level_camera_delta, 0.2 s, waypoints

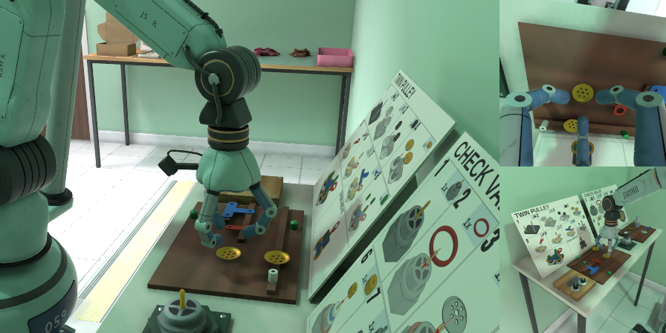R -23 357 661, 1 100 0, 52 0 85, 43, tips 0 -29 133, 25 14 132, -25 15 132. Base. Camera 397, 1 34 94, 100 -3 0

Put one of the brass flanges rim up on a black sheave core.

R500508500500500500501t500500500i500500500m500500500 B500500500
